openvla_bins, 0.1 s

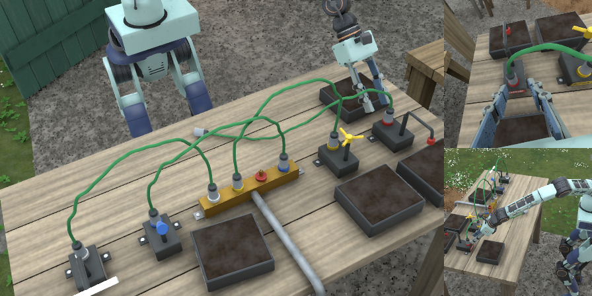R 418 -129 1213, 40 91 10, -85 41 -34, 46. Base. Camera 900, -9 -70 -71

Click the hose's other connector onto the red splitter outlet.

113 124 132 133 116 131 85 128 128 128
